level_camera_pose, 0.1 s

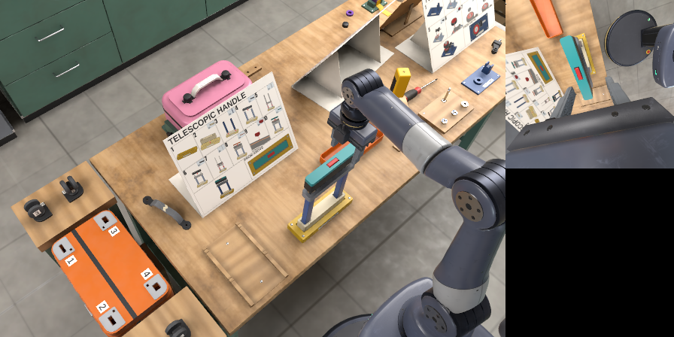R 227 973 689, 0 100 0, 65 0 -76, 60. Base. Camera 2189, 0 84 55, 100 0 0
R557743422500600500565500424060 B500500500

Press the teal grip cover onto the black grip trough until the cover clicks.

done
